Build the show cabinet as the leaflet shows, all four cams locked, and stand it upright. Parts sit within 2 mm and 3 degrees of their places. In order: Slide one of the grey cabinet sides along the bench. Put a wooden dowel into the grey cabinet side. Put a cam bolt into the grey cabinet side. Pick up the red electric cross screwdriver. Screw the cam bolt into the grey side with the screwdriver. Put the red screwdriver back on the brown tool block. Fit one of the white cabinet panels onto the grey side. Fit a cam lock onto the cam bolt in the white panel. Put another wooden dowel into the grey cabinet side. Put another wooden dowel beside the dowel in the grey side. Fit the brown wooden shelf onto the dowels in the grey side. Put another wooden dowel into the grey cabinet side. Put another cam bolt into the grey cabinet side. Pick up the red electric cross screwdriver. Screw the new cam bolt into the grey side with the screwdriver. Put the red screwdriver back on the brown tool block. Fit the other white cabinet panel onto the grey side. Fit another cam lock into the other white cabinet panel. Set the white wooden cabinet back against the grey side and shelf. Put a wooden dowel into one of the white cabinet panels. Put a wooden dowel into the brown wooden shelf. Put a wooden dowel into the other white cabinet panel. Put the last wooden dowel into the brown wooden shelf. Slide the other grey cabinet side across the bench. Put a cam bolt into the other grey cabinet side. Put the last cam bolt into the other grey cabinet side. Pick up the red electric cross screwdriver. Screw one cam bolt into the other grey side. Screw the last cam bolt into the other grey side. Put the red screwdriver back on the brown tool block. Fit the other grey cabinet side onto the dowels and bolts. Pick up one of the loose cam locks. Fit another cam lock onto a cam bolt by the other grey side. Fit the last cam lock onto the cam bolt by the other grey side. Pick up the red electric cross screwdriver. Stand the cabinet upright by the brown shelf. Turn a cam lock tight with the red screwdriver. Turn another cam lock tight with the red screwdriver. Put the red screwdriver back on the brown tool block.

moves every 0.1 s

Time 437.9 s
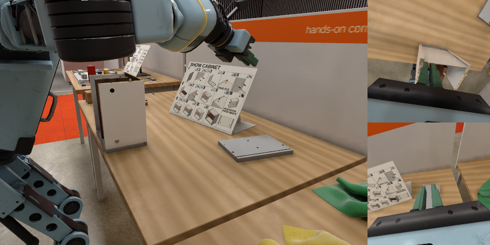C519 R548517422572550548555500417014e470496329 L445519498506599487545485412006e397471565

L502496449507499503500
L501503452508499503500
L501505464506500502500
L501504477504500501500
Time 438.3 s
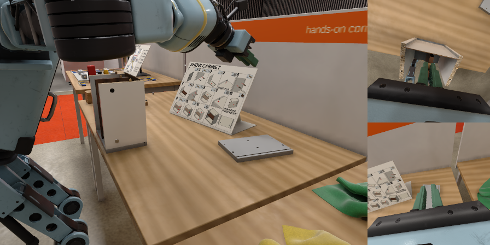C519 R548517422572550548555500417014e470496329 L446518476500600499547499412006e412463547

L500502490
hold
hold
hold
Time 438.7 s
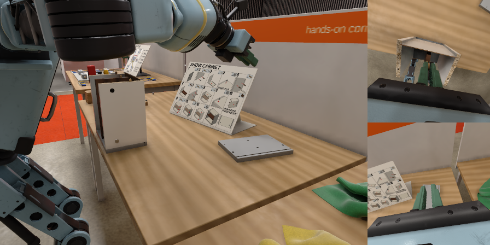C519 R548517422572550548555500417014e470496329 L446518473500600500547500412006e414463544

B499500500
B490500500
B475500500
B462500500
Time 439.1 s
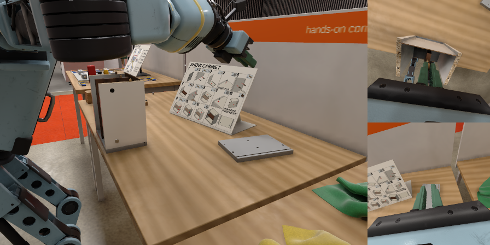C519 R546518421572551547555500417014e466496327 L443519472499600500547500412006e410463542

B457500500
B462500500
B476500500
hold
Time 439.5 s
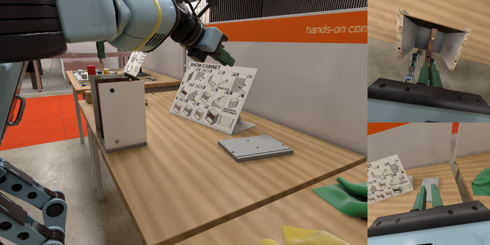C519 R530516412573550548555500417014e452495320 L428518463501600500547500412006e396463534

hold
hold
hold
hold
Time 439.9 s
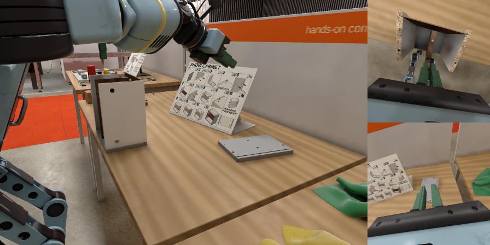C519 R531518413572550548555500417014e453496320 L429519464500600500547500412006e397463535

hold
hold
hold
hold
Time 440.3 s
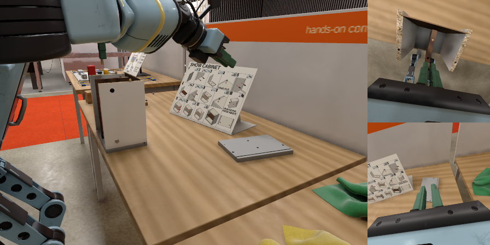C519 R531517413572550548555500417014e453496320 L428518464500600500547500412006e397463535

hold
L500507500
L500514500
L499518500
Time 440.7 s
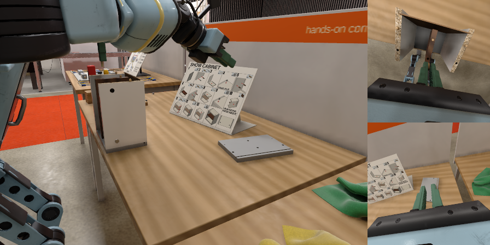C519 R531517413572550548555500417014e453496320 L428520464500600500547500412006e397464535

L499516499
L499510499
hold
hold
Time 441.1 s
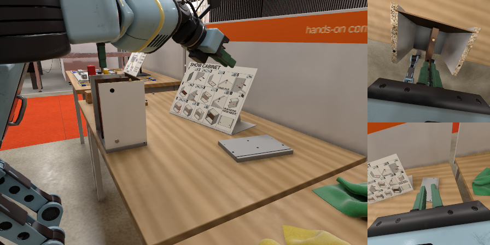C519 R531517413572550548555500417014e453496320 L428526464500600500547500412006e398467535

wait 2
L500504501
L500509501
L499511500499500501500
L499510500
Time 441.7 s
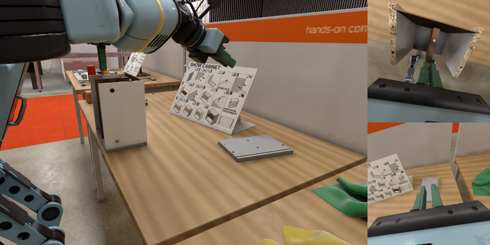C519 R531517413572550548555500417014e453496320 L428529464500600499547500412006e399469536

L500506500
hold
hold
hold
L500504500
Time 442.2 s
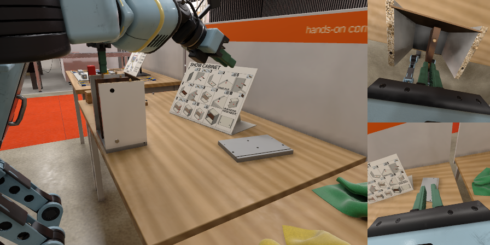C519 R531517413572550548555500417014e453496320 L428530464499600499547500412006e399469536

L500508500
L500510500
L500510500
L499509500
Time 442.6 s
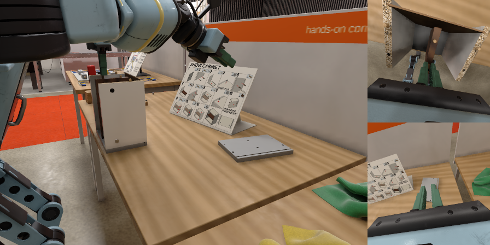C519 R531517413572550548555500417014e453495320 L428533464500600499547499412006e399471536

L499507500
hold
hold
hold
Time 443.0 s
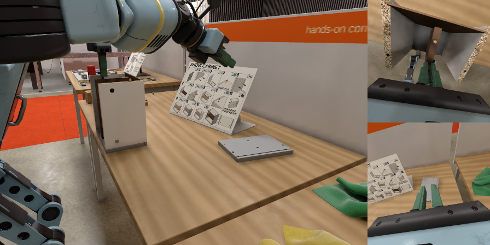C519 R531517413572550548555500417014e453496320 L428534464499600499547499412006e400471536

hold
L499502500
L500500500
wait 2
L500500500500500500514
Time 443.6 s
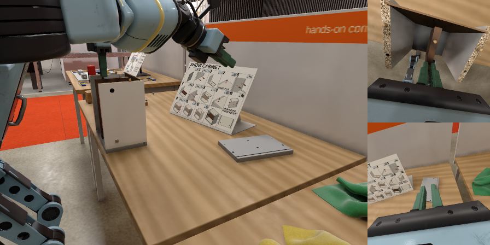C519 R531517413572550548555500417014e453496320 L428534464499600499547500412006e400472536

L500500500500500500508
hold
L500500500
L499496500
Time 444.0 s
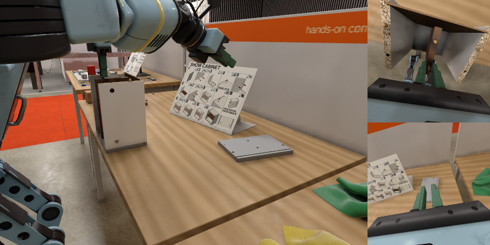C519 R531517413572550548555500417014e453496320 L428534464499600499547500412014e400472536

L497490499
L497489498
L498494499
hold
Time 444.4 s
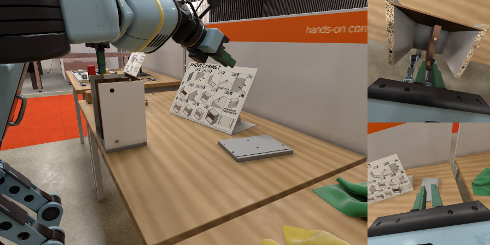C519 R531517413572550548555500417014e453495320 L427530463499600499547500412014e399470536

hold
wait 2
L500500500500500500486
hold
hold
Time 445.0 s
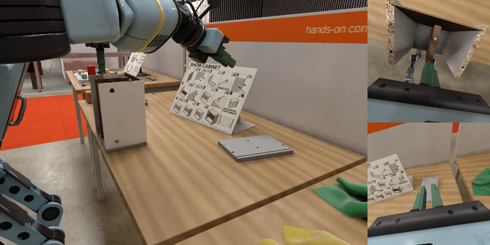C519 R531517413572550548555500417014e453495320 L427530463499600499547500412000e399470536

hold
L500505500
L500512500e501501499
L500519500e503506499
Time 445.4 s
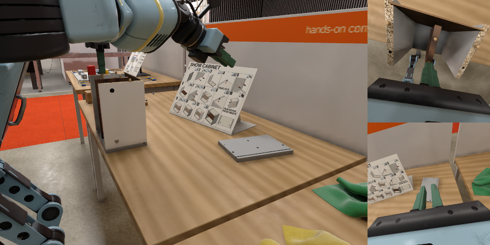C519 R531517413572550548555500417014e453495320 L427531463500600499547499412000e399469536

L500525500e504510500
L500525500e505512500
L499521501
hold
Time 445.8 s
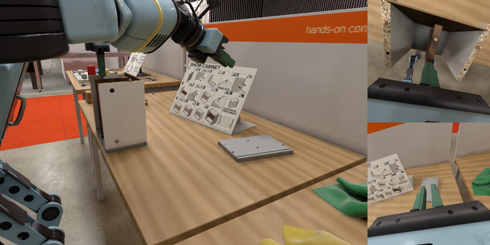C519 R530517413572550548555500417014e453496320 L427533463500600499547499412000e399470536

hold
hold
hold
L500519501
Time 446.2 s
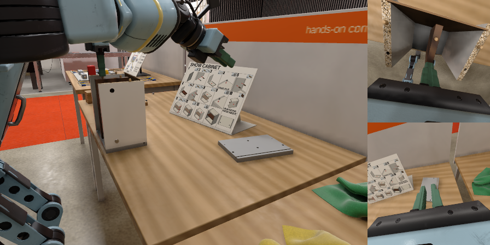C519 R530517413572550548555500417014e453496320 L427533463500600499547499412000e399470536

hold
L500518500
L500514501
L500507501
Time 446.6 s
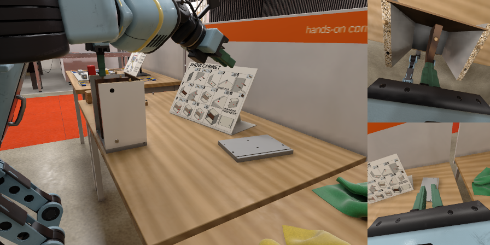C519 R531517413572550548555500417014e453496320 L427533463500600499547499412000e399470536

L500494500
L501481500
L500475500
L499481501
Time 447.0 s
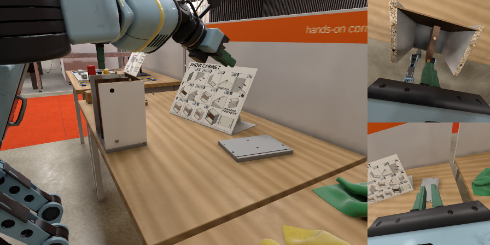C519 R531517413572550548555500417014e453496320 L427526463499600499547499412000e398468536

L500491500
hold
hold
L500500500
B501499500
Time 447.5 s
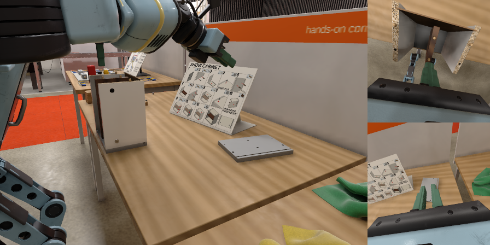C519 R531517413572550548555500417014e453496320 L427525463499600499547500412000e398466536

B507495500
B519488500
B531480500
B540473499
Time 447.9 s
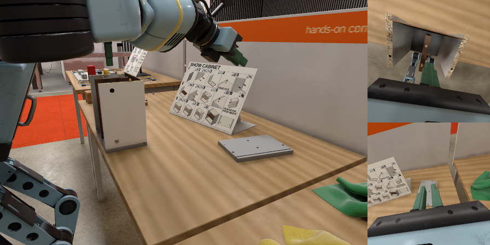C519 R538516412573550548555499417014e461496319 L434524463500600499547499412000e406466535

B545470499
B544471499
B539474500
B529480500
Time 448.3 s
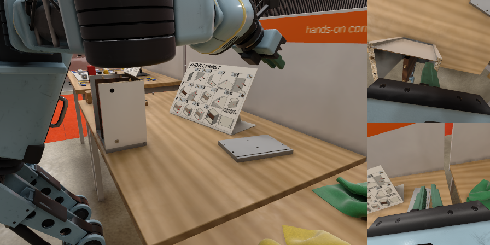C519 R564517409572550547555500416014e483496317 L460525460499600499547500412000e429466532

B517489500
hold
hold
hold
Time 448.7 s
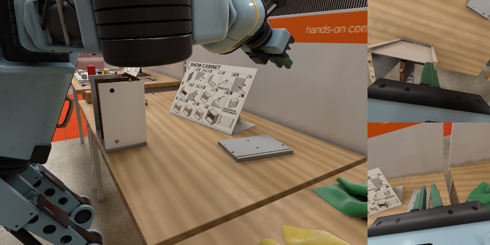C519 R566517409572550547555500416014e488496316 L462525460499600499547500412000e434466532

hold
hold
hold
hold
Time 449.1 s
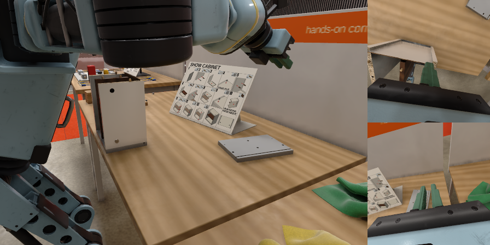C519 R567517409572550547555500416014e488496316 L463525460499600499547500412000e434466532

hold
hold
hold
R498508504499501503540 L501500508498500498500
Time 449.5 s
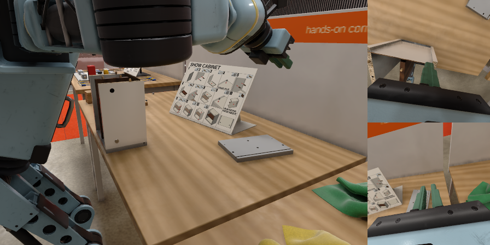C519 R567517409572550547555500416014e488496316 L463525460499600499547499412000e434466532

R494518509497502507540 L502499517496499495500
R490533517494503514540 L504499533493499491500
R487545522491505519540 L506498545491499488500
R484552526490506522540 L507498553491498485500
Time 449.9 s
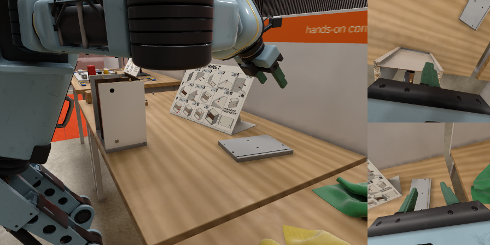C519 R563530415564566539551502414058e495497324 L464524472512599490547486413000e422471547

R482554527490506523540e528505541 L507497556493498484500
R482554526489506523532 L507497556495498483500
R482553525489506523500 L508496557497497483500e439517531
R481554526490506524500 L508497558499497483500
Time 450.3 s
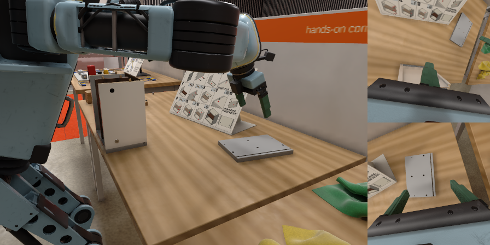C519 R554556427536591519540504408104e506501342 L467523500539590483543466417000e396479564

R481552526490506523500 L508496558502497483500
R481549526490506522500 L507496559504497484500
R482546524491506521500e509517552 L507495559507497484500
R486535518493504516500 L506496560509496485500
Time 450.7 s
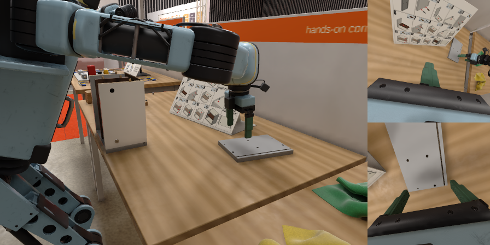C519 R547575437509599505531502405104e511509364 L470521522558581490538462416000e373487570

R492521511495502510500 L506496560511496485500
R496510504498501505500 L506495561513496486500e467508499
L506495561515496488500e473505498
L505495561517496490500e478505498
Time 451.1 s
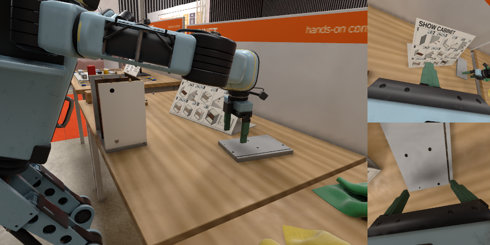C519 R544581440499600501529501404104e511511371 L472519552574566510536473411000e359491569

R501500500 L504496561519496491500e482504498
L504496560520497493500
L504495555519497494500
L503497541514497496500
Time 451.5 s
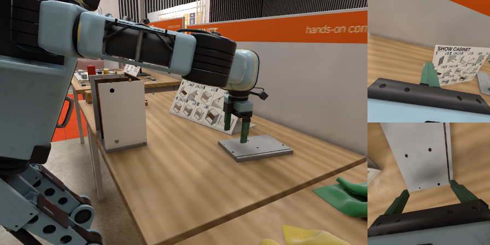C519 R544581440500600501530501404104e511511371 L474517577579553530539495408000e353493568

L502498526509498498500
L501499512505499499500
hold
L500500500
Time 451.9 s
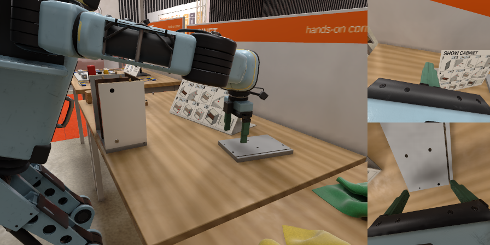C519 R544581440500600501530501404104e511511371 L474517581580550534540500408000e353493568

hold
hold
R500512500
R500523500499501500500
R500529500
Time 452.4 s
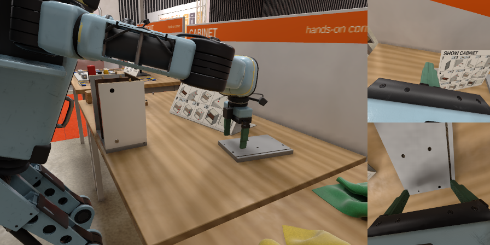C519 R544587440500600500529500404104e511514373 L474517581579550534540500408000e353493568

R501527501
R500522500499500500500
R500515500
R499513499
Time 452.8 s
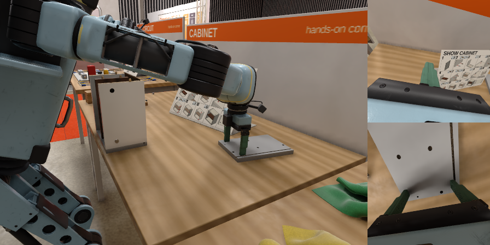C519 R545592440500600500529500404104e510517375 L473517581580550534540500408000e353493568

hold
hold
hold
R496514495499498501500
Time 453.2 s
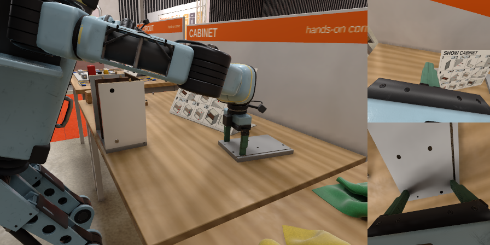C519 R545592440500600500529500404104e510517375 L473517581580550534540500408000e353493568

R493513489499494501500
R486514479499489501500e499500479
R481513471499486501500
R478514466499483501500
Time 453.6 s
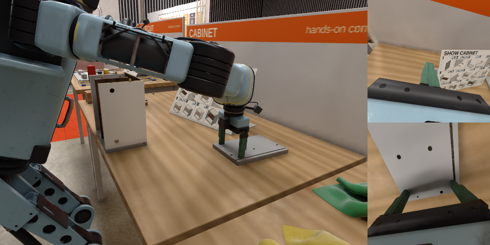C519 R541592435501600500541500409104e510516367 L474517581580550534540500408000e353493568

R477513463499482501500
R476514462499481502500
R477514463498481502500
R477514464499480502500
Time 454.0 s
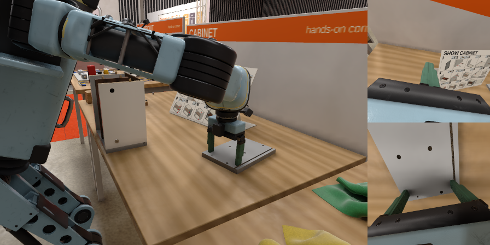C519 R531592420501600500567500426104e507514352 L474517581580550534540500408000e353493568

R478514464499480501500
R480514472499479501500e491496477
R482514481498478502500
R485514491498477502500
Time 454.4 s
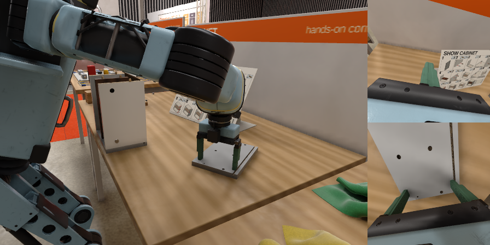C519 R525592411500600500586500450104e504511342 L474517581580550534540500408000e353493568

R488514499499475501500
R488514505499474501500
R489514508499475501500
R489514509499475501500
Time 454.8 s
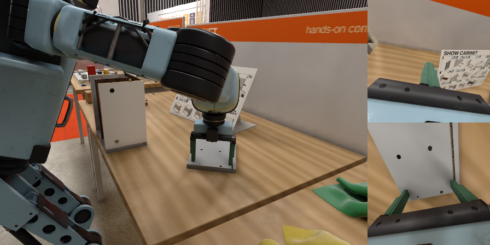C519 R521592414500600500599500484104e504512343 L474517581580550534540500408000e353493568

R491514510499475501500
R490514513499475501500e506503515
R490514516500475501500
R490514517500476501500
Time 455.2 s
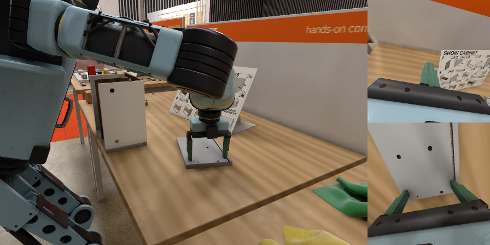C519 R519592419500600500599500515104e506511348 L474517581580550534540500408000e353493568

R491514516500478501500
R494514511499484501500
R495514507499489501500
hold
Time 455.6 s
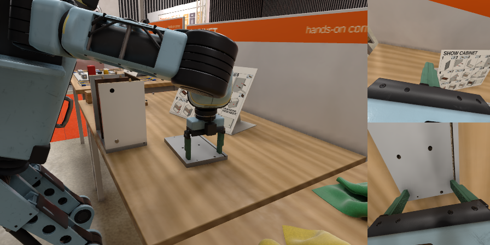C519 R517592425500600500592500539104e508512353 L474517581580550534540500408000e353493568

R497514501500497501500
hold
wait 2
R496514504
R494514510
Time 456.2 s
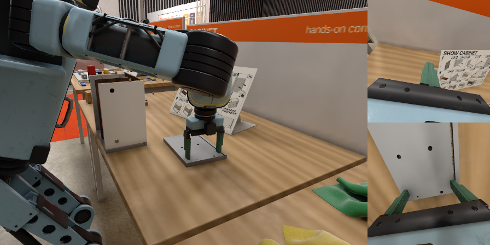C519 R516592426500600500592500540104e508512353 L474517581580550534540500408000e353493568

R491514519499498501500
R488514526500497501500
R486514532500497501500e504508532
R485514535500497501500
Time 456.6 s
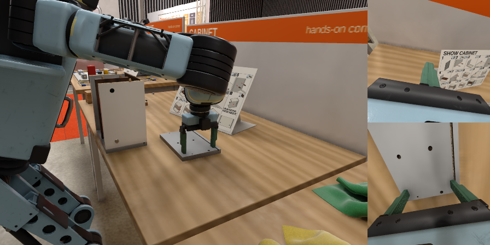C519 R512592438500600500591500542104e510513363 L474516581580550534540500408000e353493568

R484514535
R484514535499498501500
R484514535500498501500
R484514535500497501500
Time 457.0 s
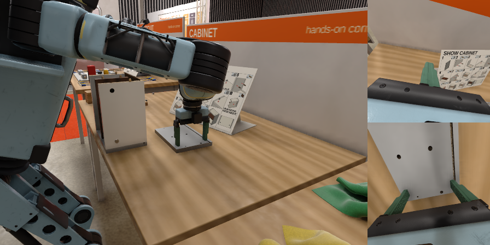C519 R507592453500600500590500545104e510516377 L474517581580550534540500408000e353493568

R485514534
R485514535499498501500e494508537
R485514533499497501500
R486514530
